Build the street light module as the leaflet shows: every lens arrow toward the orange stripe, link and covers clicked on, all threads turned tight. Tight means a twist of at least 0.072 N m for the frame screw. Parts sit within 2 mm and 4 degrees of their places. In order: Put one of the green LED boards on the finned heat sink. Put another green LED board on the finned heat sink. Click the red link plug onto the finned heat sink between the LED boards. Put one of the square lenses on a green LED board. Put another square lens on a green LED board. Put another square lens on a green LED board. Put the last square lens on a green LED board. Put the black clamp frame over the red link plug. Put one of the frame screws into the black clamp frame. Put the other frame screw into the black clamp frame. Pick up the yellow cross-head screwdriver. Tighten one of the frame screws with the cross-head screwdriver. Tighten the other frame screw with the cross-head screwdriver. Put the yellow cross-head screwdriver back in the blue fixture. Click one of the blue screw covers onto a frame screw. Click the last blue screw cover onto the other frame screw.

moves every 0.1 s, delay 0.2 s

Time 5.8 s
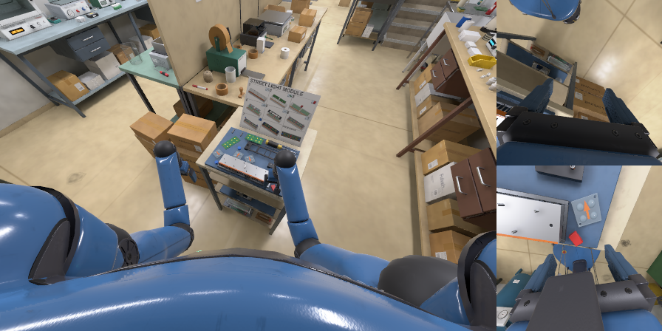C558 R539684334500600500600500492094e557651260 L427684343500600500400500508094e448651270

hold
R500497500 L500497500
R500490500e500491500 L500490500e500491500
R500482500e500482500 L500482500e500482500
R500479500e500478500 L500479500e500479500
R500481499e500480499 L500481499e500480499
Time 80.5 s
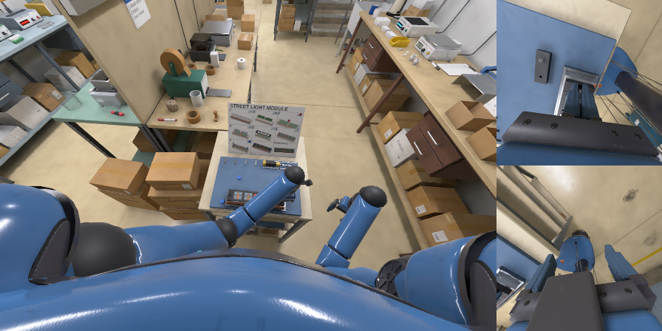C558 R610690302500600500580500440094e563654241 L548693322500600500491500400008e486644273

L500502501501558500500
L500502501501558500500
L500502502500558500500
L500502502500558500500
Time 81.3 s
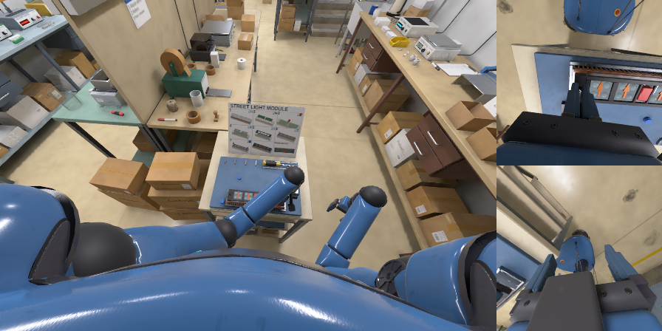C558 R610690302500600500580500440094e563654241 L548693322500600501404500528008e486645273

L501502501500558500500
L501502501500558500500
L501502501500558500500
L502502501500559500500
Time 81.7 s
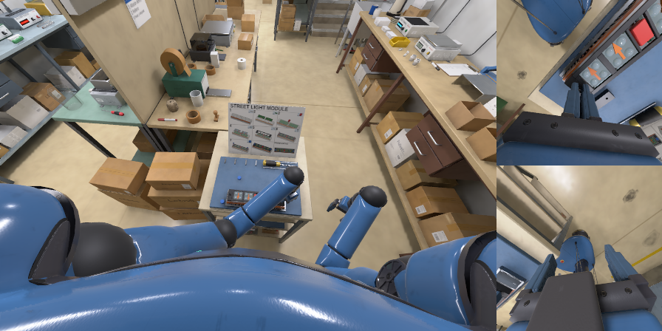C558 R610690302500600500580500440094e563654241 L547693322500600500461500592008e486645273

L502502501501558500500
L502502500501558499500
L501502500500558500500
L501502500500559500500
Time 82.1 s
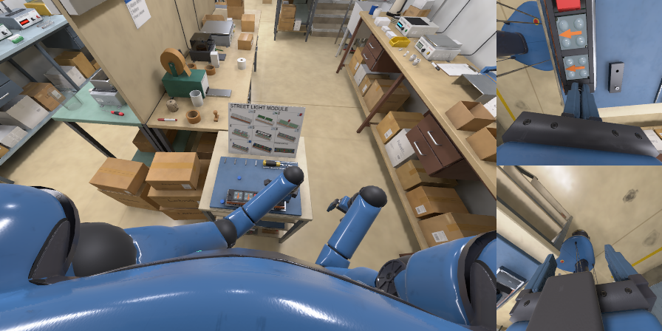C558 R610690302500600500580500440094e563654241 L547693322500600501546499589008e486645273

L501502500500559500500
L501502500500558500500
L501502500500558500500
L501502500500558500500
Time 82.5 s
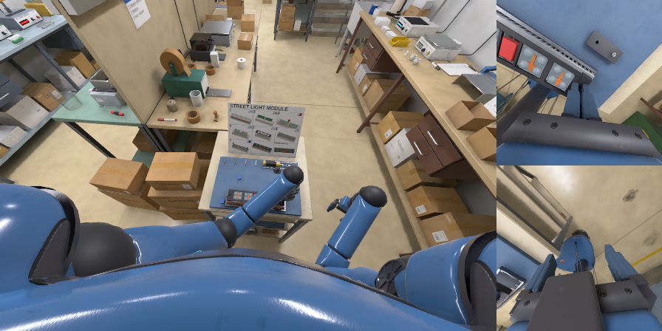C558 R610690302500600500580500440094e563654241 L547693323501600500598499520008e485644273

L500502500500554500500
L500502500500534500500
hold
hold
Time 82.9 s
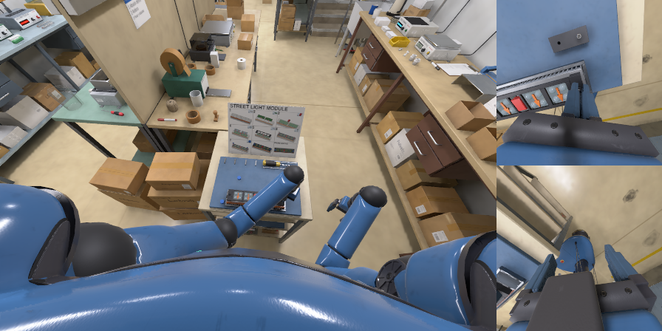C558 R610690302500600500580500440094e563654241 L548693323500600499582499443008e486644273

hold
L500502500500500500512
hold
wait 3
L499501500
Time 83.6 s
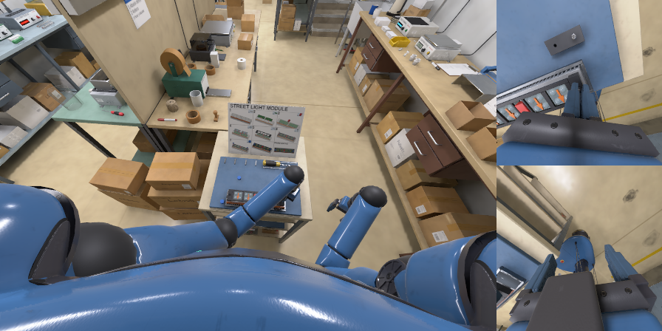C558 R610690302500600500580500440094e563654241 L548693323500600499580499440008e486644273

hold
hold
hold
R494500504500493500460 L500495500
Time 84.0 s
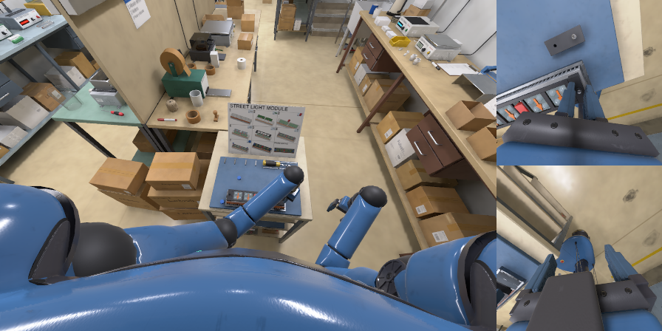C558 R610690302500600500580500440094e563654241 L548693322500600499580499440020e486644273

R487500511500485500460 L498491500
R475501520500472500460 L492493501500497500500
R464502528500459500500 L482498502500493500500
R457502534500451500460 L464500503500488500500
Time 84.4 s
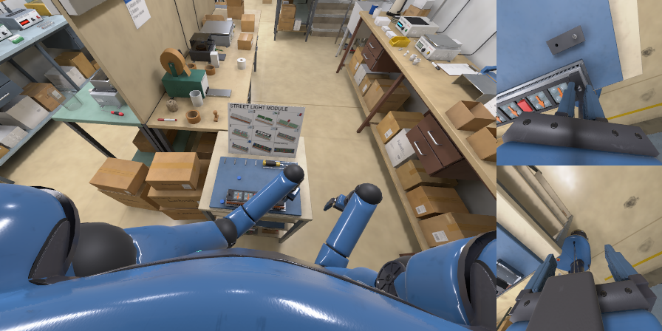C558 R605690305500600500589500454090e563654241 L547691323501600500580499440020e485644273

R454502537500447501460 L448500505500482500500
R452501538500446501467 L439500506500478500500
R452502537501446501500 L435500506500477501500
R453502537501446501500 L433500506500476501500
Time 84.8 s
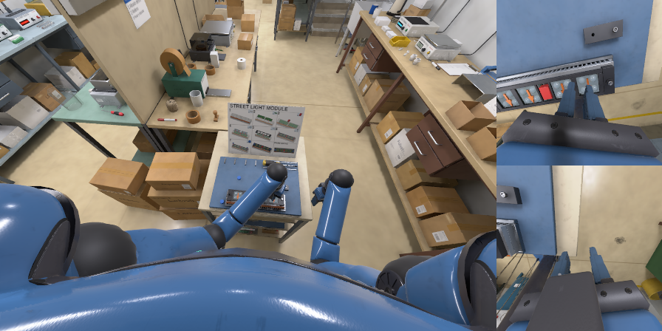C558 R586691320500600499596500528032e564653245 L529690324501600500591499459020e476648269

R454502537501446500500 L433500506500475501500
R458502534500451500500 L433500506500476501500
R464501529500458501500 L433500507500476501500
R475501520501471501500 L432500507500476501500
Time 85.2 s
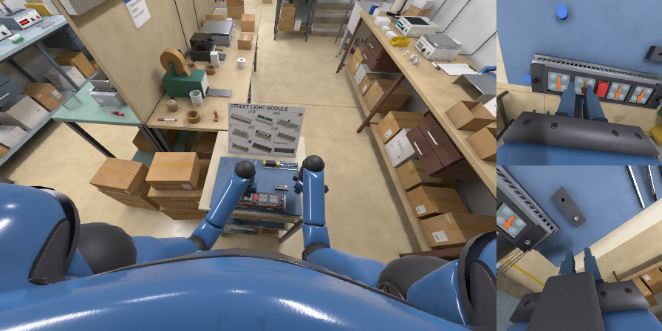C558 R565692336501600500545500589021e563652257 L500690326501600500600499495020e462652260

R487503511501485501500 L432500506500476501500
R495511505500494501500 L433500506500475501500
R499518501500498500500 L433500506500475501500
R500515499 L433500507500476501500
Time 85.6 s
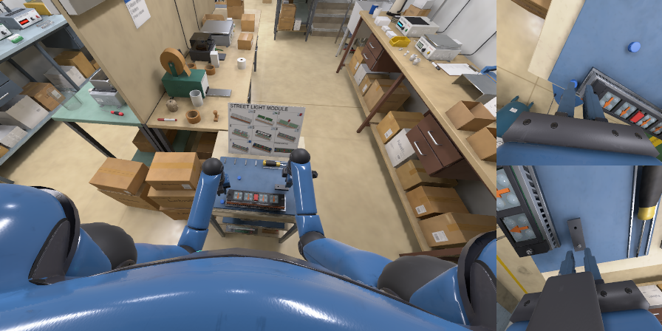C558 R556694343500600500509500600021e561650265 L470690329501600500595499532020e456653253

R500507499 L435500507500477501500
L444500506500480501500
L457500505500485501500
L474500503500491501500
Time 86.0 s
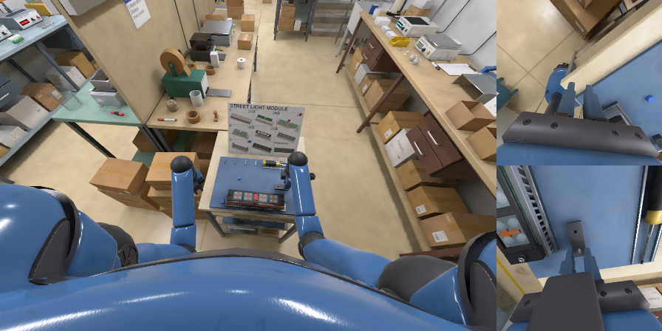C558 R556699343500600500508500600021e560650264 L441690331502600500577499563020e453653254

R501500500 L489500501500496501500
L497500501
hold
L500500500500500501500
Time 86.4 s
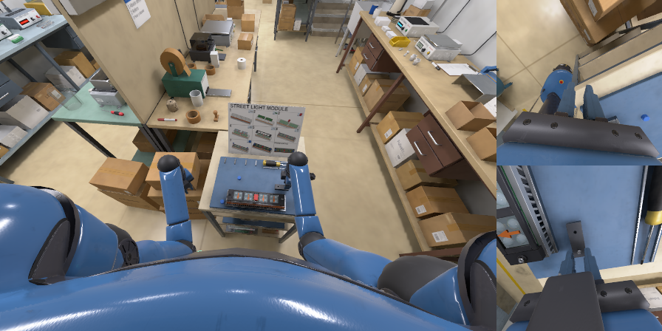C558 R556699343500600500508500600021e561650264 L432691332501600500569499572020e452653257

hold
hold
R499505499
R499511499 L500499500
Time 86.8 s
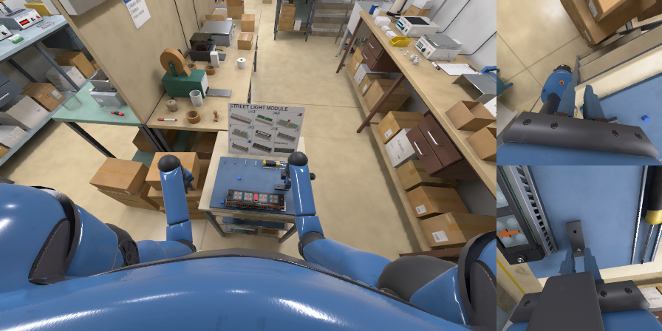C558 R556699343500600500508500600021e560650264 L432691332500600500569500572020e452653257

R500509499
R500503500
hold
hold
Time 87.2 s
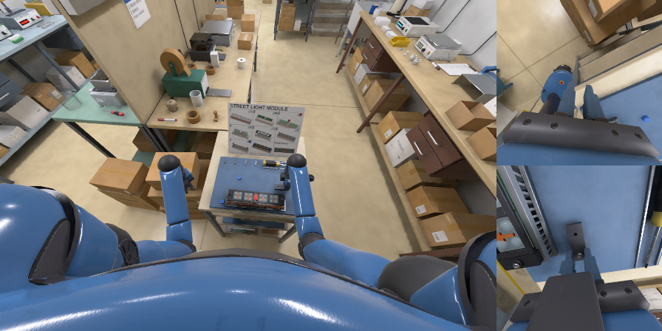C558 R556702343500600500508500600021e560650264 L432690332500600500569500572020e452653257

R500500500501500501479
hold
R500500500500500500500
hold
hold
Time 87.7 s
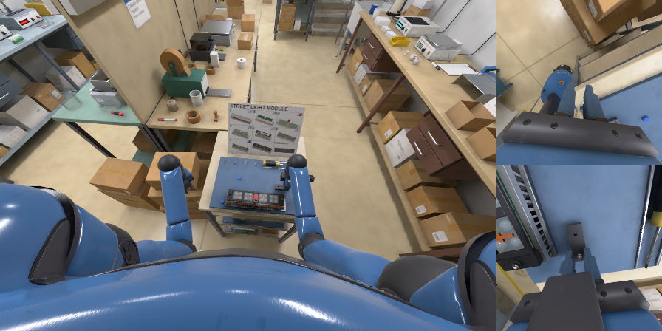C558 R556703343499600501508500600021e561650263 L432690332500600500569500572020e452653257

hold
hold
hold
R500489500
R500478500
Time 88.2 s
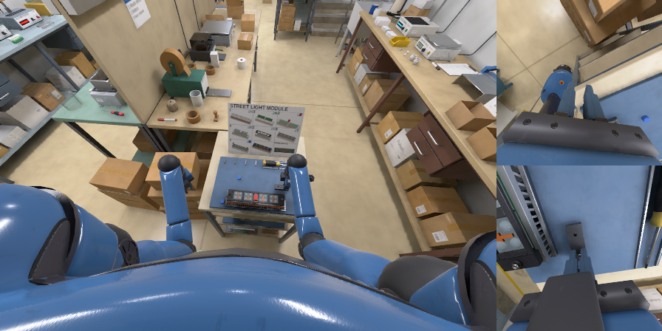C558 R556703343500600500508500600008e560650264 L432690332500600500569500572020e452653257

R499467499500499500500
R497463498500497500500
R489474497499491500500
R480488496499483500500
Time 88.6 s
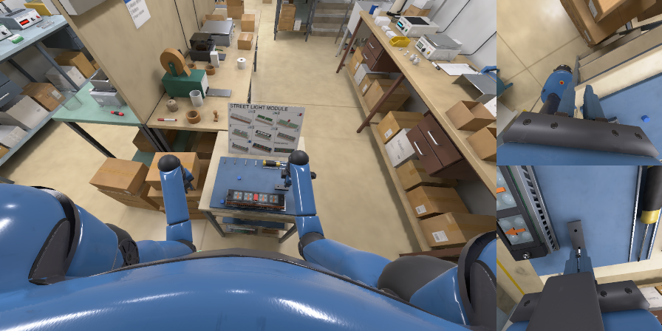C558 R555694343500600501508499600008e560650264 L431690332500600500569500572020e452653257

R468496494500474500500
R458499492500466500500
R448500489500458500500
R440500487500451500500
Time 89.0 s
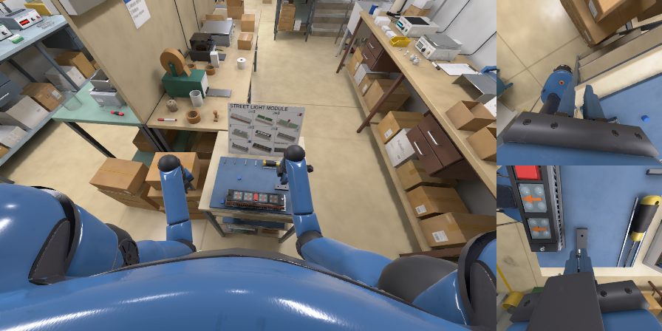C558 R547686341500600500482499598008e558650265 L431690332500600500569500572020e452653257

R436500486500448500500
R435500487500447501500
R435499487500447501500
R437500487500449501500
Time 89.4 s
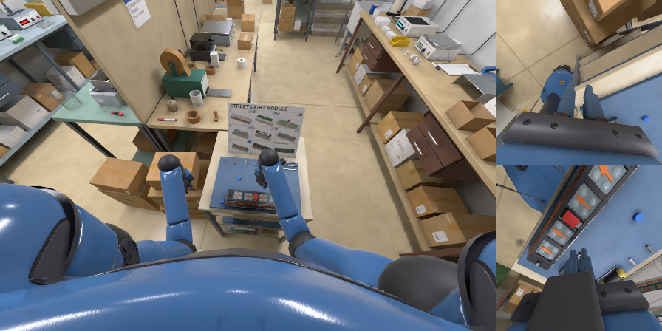C558 R521686336501600500422500562008e551649265 L432690332500600500569500572020e452653258

R445500489500455501500
R454499491500462501500
R465499493500471501500
R476499495500480500500
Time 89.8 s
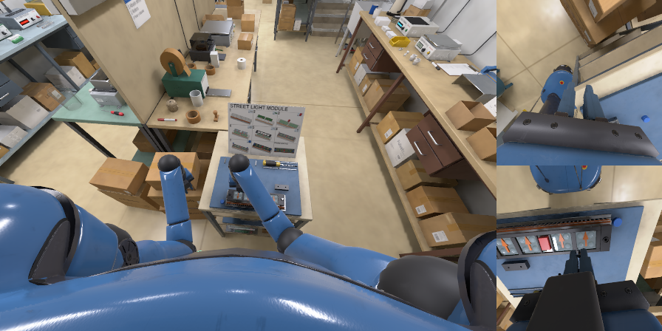C558 R495686330500600500400500491008e541647267 L432690332500600500569500572020e452653257

R487500498500489500500
R495500499500495500500
R498500500
hold
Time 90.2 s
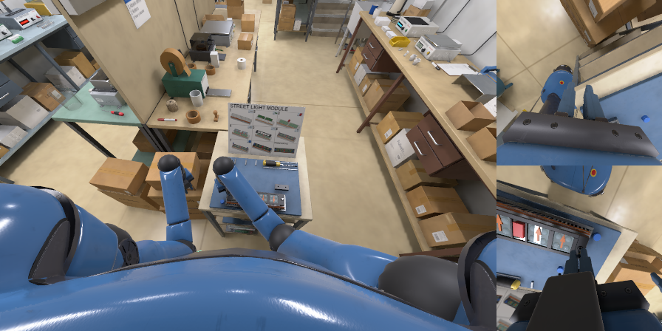C558 R483686327500600500409500459008e535644269 L432690332500600500569500572020e452653257

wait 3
R501500500
R501500501
R501501501
R500503500
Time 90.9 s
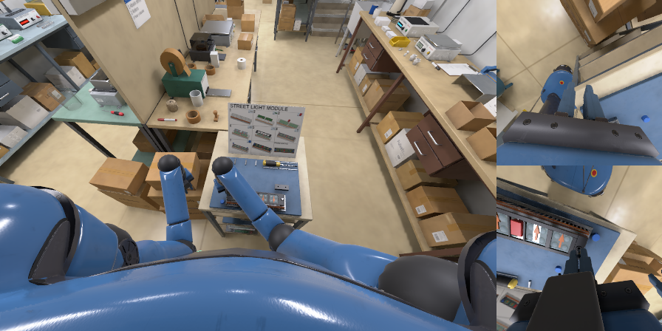C558 R483687327500600500410500457008e535644269 L432690332500600500569500572020e452653257

R500506500
R500507500
R500505500
R500502500
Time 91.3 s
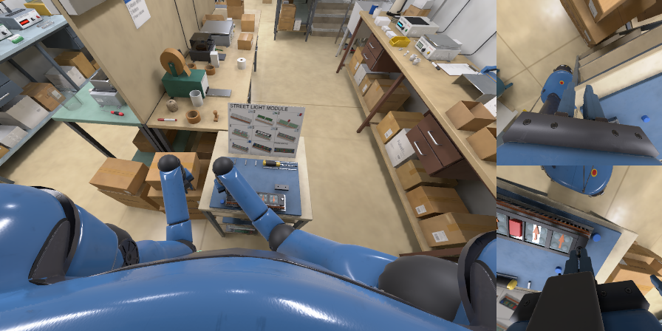C558 R483688328500600500410500457008e535644269 L432690332500600500569500572020e452653257

R500501500
hold
hold
hold
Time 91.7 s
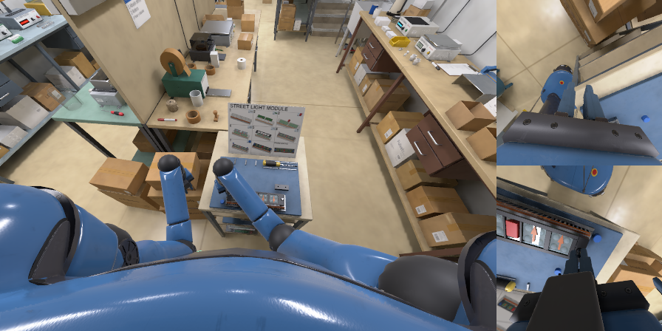C558 R483690328500600500410500457008e535644269 L432690332500600500569500572020e452653257

R500500499
R501501498
R501502498
hold
R500501499
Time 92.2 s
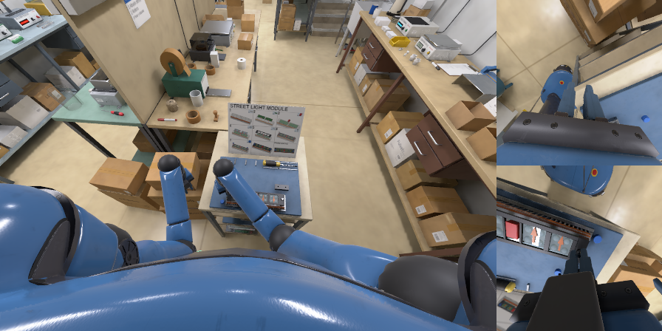C558 R483690327500600500410500457008e535645269 L432690332500600500569500572020e452653257

hold
R500501500
hold
R500501500
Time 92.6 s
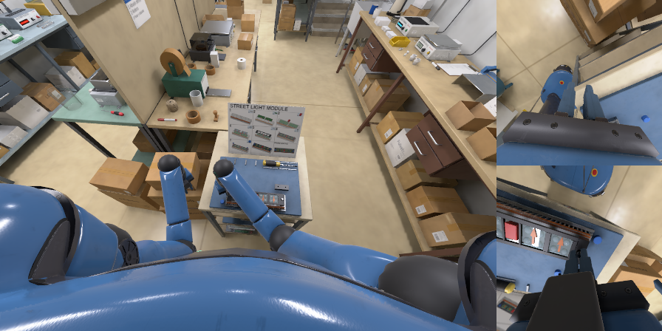C558 R483691327500600500410500457008e535645268 L432690332500600500569500572020e452653257

hold
R500500500
hold
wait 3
R501500499
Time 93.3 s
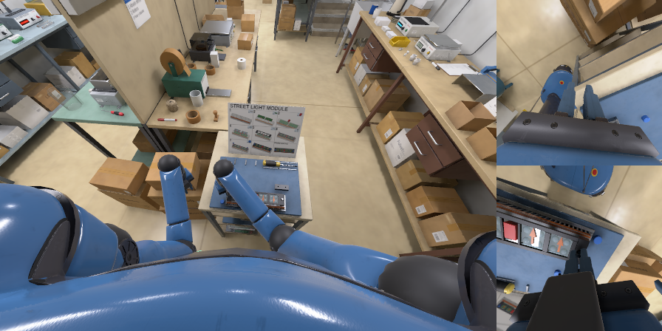C558 R483691327500600500410500457008e535645268 L432690332500600500569500572020e452653257

hold
hold
R500500499
R500501500
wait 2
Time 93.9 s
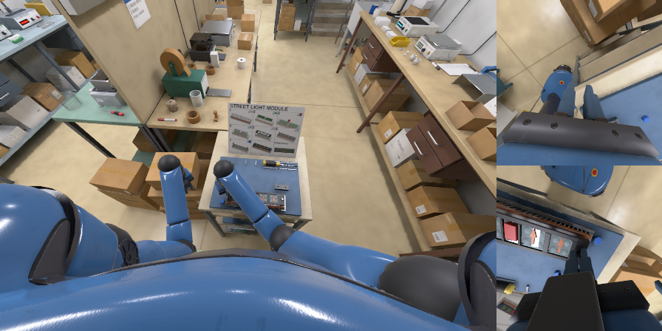C558 R483691327500600500410500457008e536645268 L432690332500600500569500572020e452653257

R500500500
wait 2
R500502500
R500504500
R500503500
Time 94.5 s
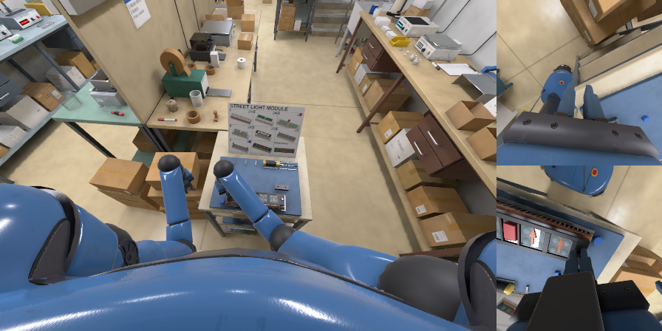C558 R483692327500600500410500457008e536645268 L432690332500600500569500572020e452653257

R500501500500504501500
R500501500500525500500
R500501500500547500500
R500501500500556500500
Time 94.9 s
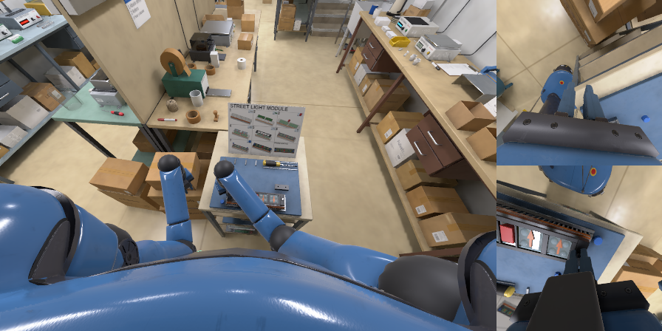C558 R483693327500600500407500464008e536645268 L432690332500600500569500572020e452653258

R500501500500557500500
R500501500500558500500
R500501500500558500500
R501501500500558500500
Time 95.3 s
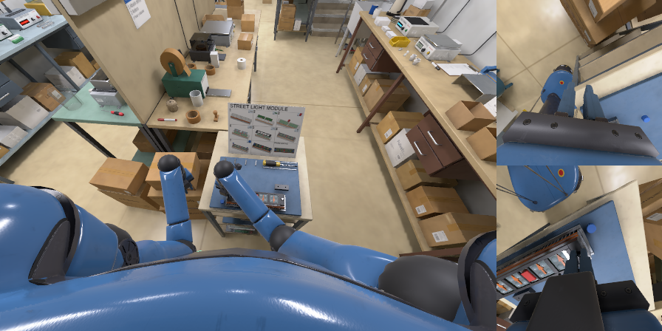C558 R483693327500600500411500546008e536645268 L432690332500600500569500572020e452653258

R501500500499558500500
R501500500499558500500
R501500500500558500500
R501500500500557500500
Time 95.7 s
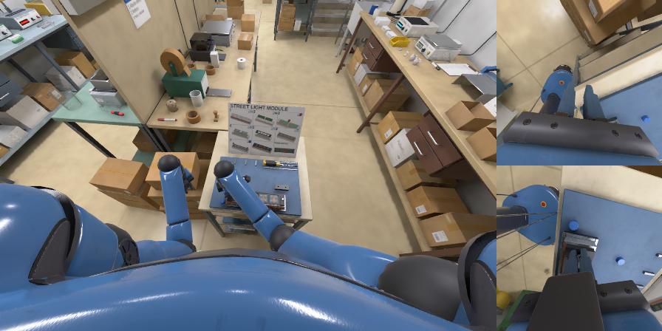C558 R483693327500600500480500598008e536645268 L432690332500600500569500572020e452653257

R501500500500557500500
R501500500500558500500
R501500500499558500500
R501500500499558500500
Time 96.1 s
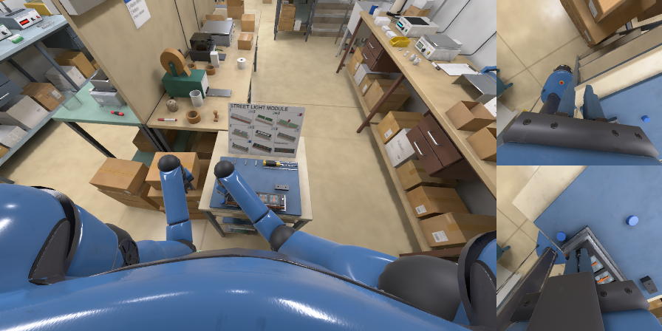C558 R483693327499600500563500578008e536645268 L432690332500600500569500572020e452653257

R501500500500557500500
R501500500500558500500
R501500500500558500500
R501500500500557500500
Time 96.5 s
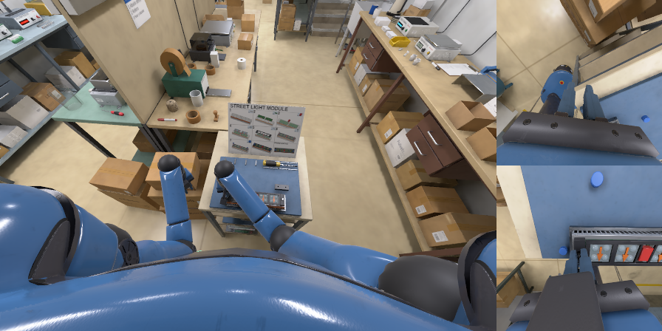C558 R483693327499600500600501501008e536645268 L432690332500600500569500572020e452653257

R501500500499557500500
R500500500499558500500
R500500500500558500500
R500500500500557500500
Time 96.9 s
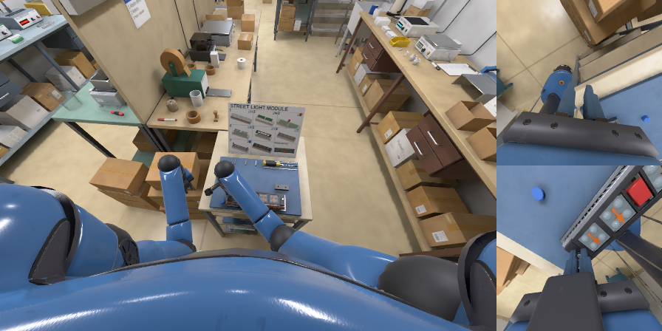C558 R483693327499600500564500423008e536645268 L432690332500600500569500572020e452653257

R500500500500557500500
R500500500500558500500 L500500500
R500500500500554500500
R500500500500533500500
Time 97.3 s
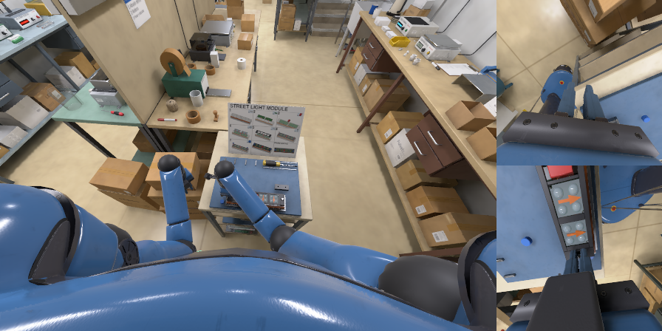C558 R483693327499600500481500402008e536645268 L432690332500600500569500572020e452653258

R500500500500511500500
hold
hold
R500500500500500500511
